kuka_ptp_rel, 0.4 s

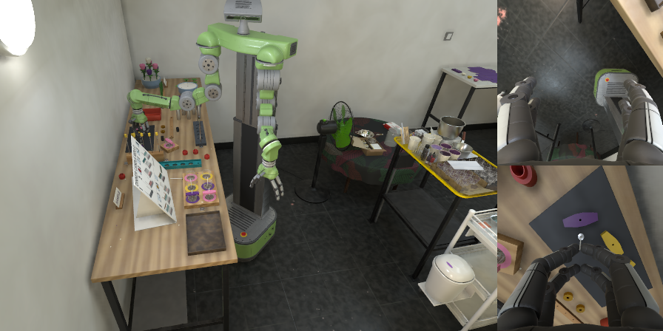R joints 51 -7 60 47 44 -125 66, 357 -545 73, 0 0 -100, 28 -96 0, 0, tips 18 -7 147, 18 8 146, -18 7 146, -18 -7 146. L joints 36 -25 81 53 55 -141 109, 397 428 143, 0 0 -100, 0 -100 0, 126, tips 18 74 147, 18 -74 147, -18 -74 147, -18 74 147. Torso joints 806. Base. Camera 1407 1015 1122, -67 -46 -58, -59 81 4

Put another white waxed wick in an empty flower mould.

R: PTP_REL {A1 -0.32, A2 -0.79, A3 4.57, A4 0.50, A5 4.45, A6 -7.06, A7 4.37}
L: PTP_REL {A1 0.00, A2 -0.04, A3 0.37, A4 -0.17, A5 0.24, A6 -0.32, A7 0.24}
SET_torso({t1 -1.8})
